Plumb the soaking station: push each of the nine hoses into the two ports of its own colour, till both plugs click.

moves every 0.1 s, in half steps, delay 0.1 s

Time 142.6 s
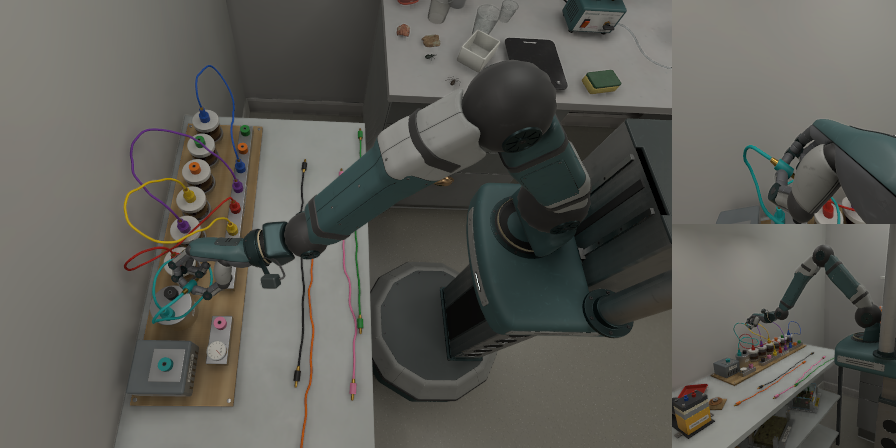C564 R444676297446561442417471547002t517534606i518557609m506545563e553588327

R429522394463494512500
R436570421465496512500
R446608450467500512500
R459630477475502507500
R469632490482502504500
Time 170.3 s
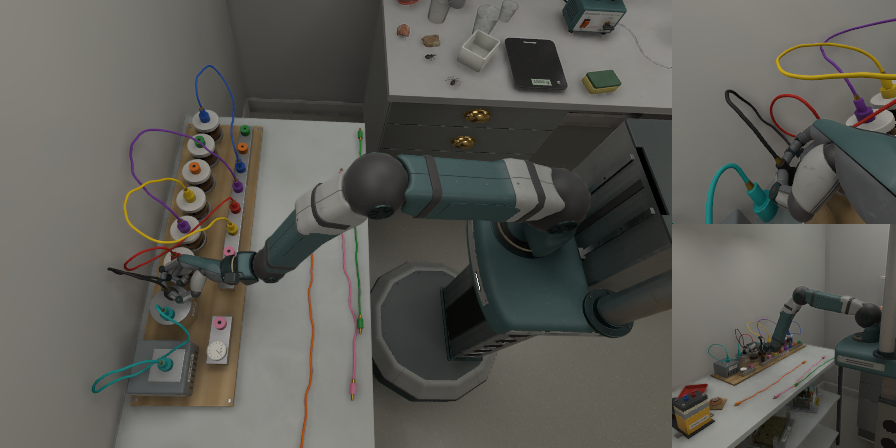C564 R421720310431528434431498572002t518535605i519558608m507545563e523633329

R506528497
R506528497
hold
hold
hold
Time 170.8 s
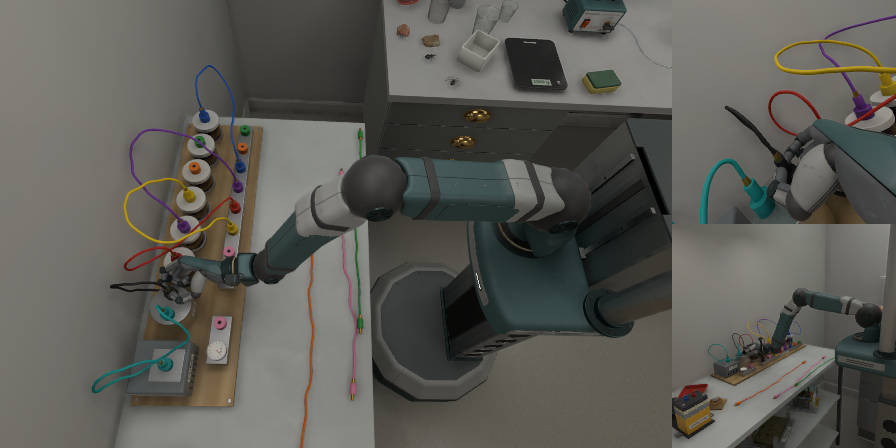C564 R421722310431528434430498572001t520535604i519558608m507545563e523635329

hold
hold
hold
R502508500t500513494i503484491
R500498500t500506498i501492497
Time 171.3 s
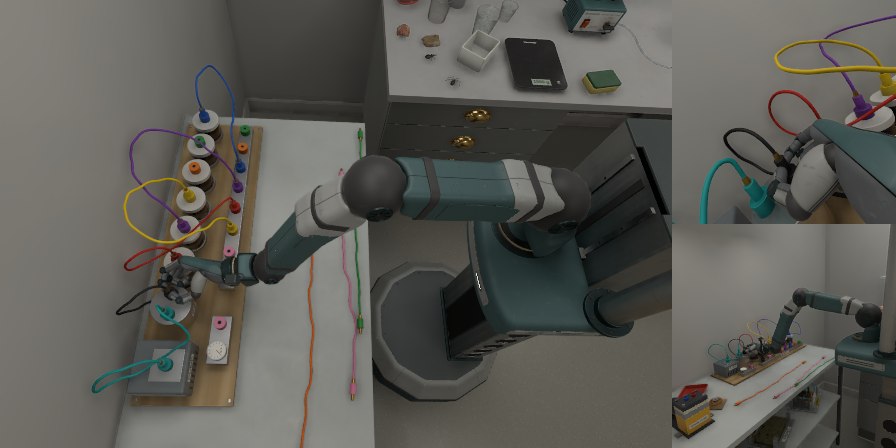C564 R421722310431528434430498572001t520536604i519558608m507545563e523635329

R500498500t500499500i501500500
R502498502t501497500i501502500
R515498506t501496500i500504499
R530494513500502502500t499491500i499510498m500499504
R552494518t498492502i498509498m500498507
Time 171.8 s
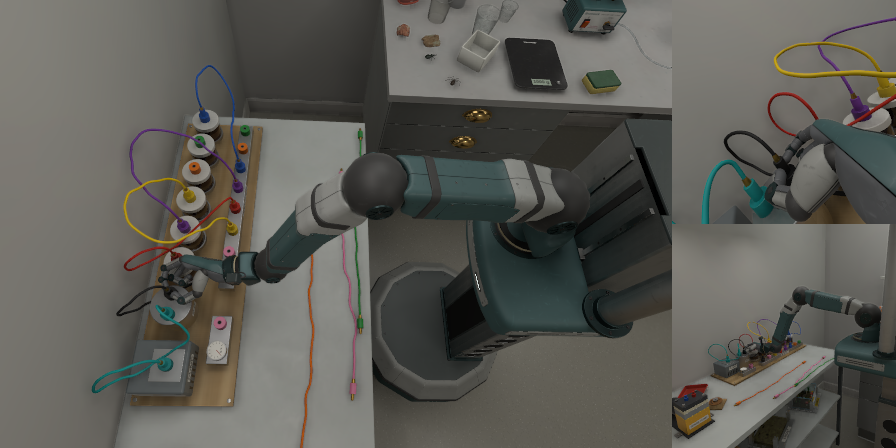C564 R423721311431529434431499572007t520532605i519563609m507545563e523633329

R571492518500502500500t497495501m500498507
R595494517i499501500m499500506
R615492517498502500500t499500500m499500505
R627492515i500498500
R631490515500500502500m500500502
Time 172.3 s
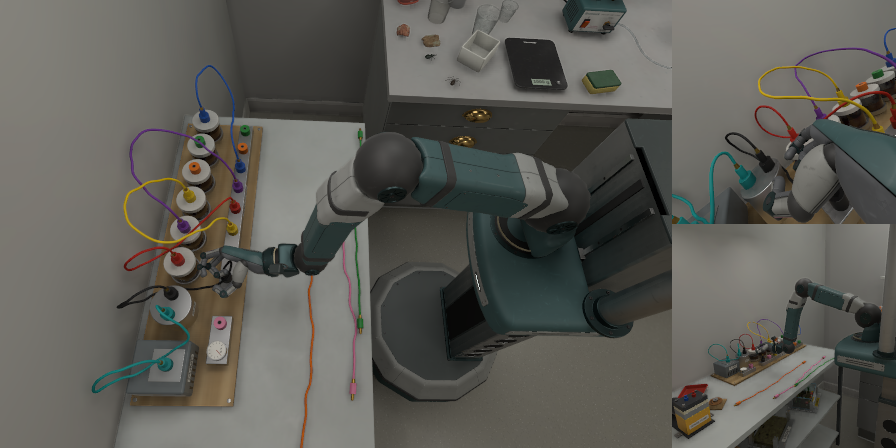C564 R446719316429529435432499573016t517525606i517570607m506543573e526623331

R631486517504500502500
R626484525512500499500
R608478543528502497500
R586474562546502495500
R565474575555502491500
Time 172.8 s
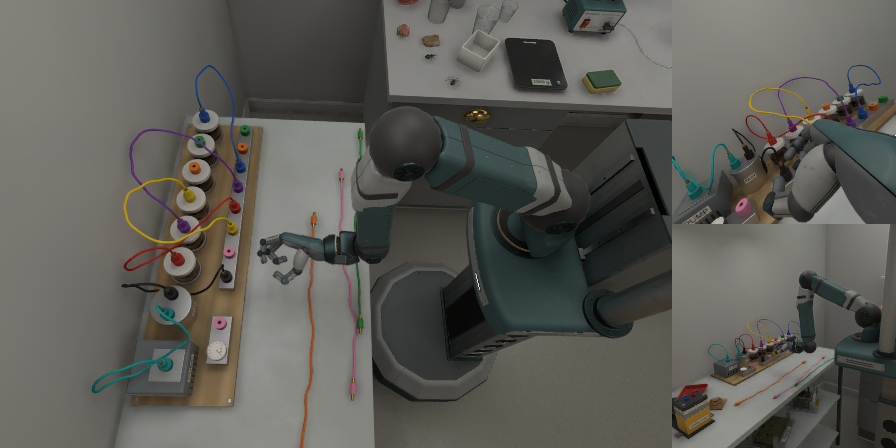C564 R477715325429539441433489574016t517525606i517569607m506543574e530613334

R550478579557502489500
R540484582559502485500
R538492584558502483500
R539498588556502481500
R537504588556500479500
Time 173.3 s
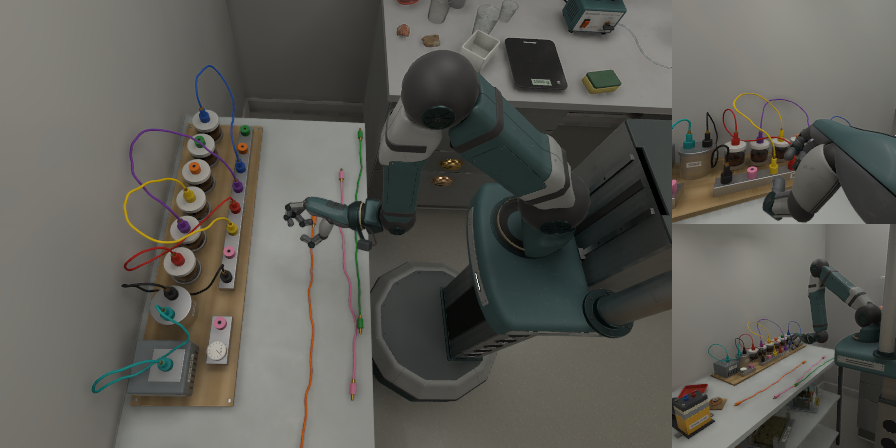C564 R490712347435571472431462562016t517525606i517569607m506543574e540600346

R533510591555498475500
R531516591555498473500
R535520590553496471500
R541524590551496470500
R545528587551494468500
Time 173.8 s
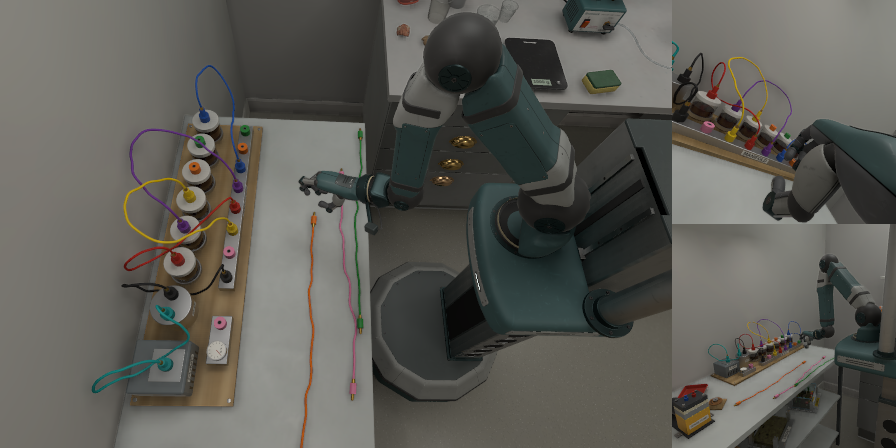C564 R500716371454588510420454538016t517525606i517569607m506543574e547595357

R546530585550492466500
R544532585548490464500
R541538586546488462500
R538544584544486461500
R535550576542482461500
